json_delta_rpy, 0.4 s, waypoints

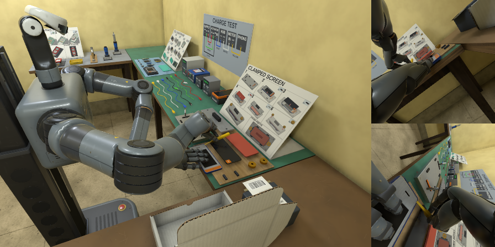R 612 -128 844, 64 -9 -76, 13 99 0, 3, tips 17 34 123, 24 55 125, 6 53 124, -14 43 57. L 447 -206 764, 36 0 -93, -93 -1 -36, 29, tips 57 -103 74, 33 -143 96, 6 -153 101, -22 -144 97. Base. Camera 228 -766 1398, 30 78 -55, 93 -36 0

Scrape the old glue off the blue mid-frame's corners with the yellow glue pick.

{"right": {"position": {"x": -7.4, "y": 7.7, "z": -0.5}, "grip": 0.00, "thumb": {"thumb_x": 6.5, "thumb_y": 34.6, "thumb_z": -16.8}, "index": {"index_x": -2.0, "index_y": -21.0, "index_z": -10.1}, "middle": {"middle_x": 0.0, "middle_y": -16.0, "middle_z": -10.0}, "ring": {"ring_x": 0.1, "ring_y": 0.1, "ring_z": 0.0}}, "left": {"position": {"x": -0.4, "y": 0.0, "z": -5.2}, "rotation": {"roll": 0.1, "pitch": 1.4, "yaw": -0.2}, "grip": 0.14, "thumb": {"thumb_x": -0.1, "thumb_y": -0.4, "thumb_z": 0.0}, "index": {"index_x": -1.0, "index_y": 4.0, "index_z": 3.6}, "middle": {"middle_x": 0.0, "middle_y": 9.2, "middle_z": 8.0}, "ring": {"ring_x": 1.0, "ring_y": 1.4, "ring_z": 2.4}}}
